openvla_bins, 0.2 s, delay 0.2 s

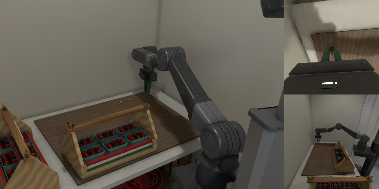R 29 -26 1768, -6 89 45, 57 40 -72, 14. Base. Camera 834, 5 -89 -45

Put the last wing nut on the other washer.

127 129 89 130 123 126 17 128 128 128
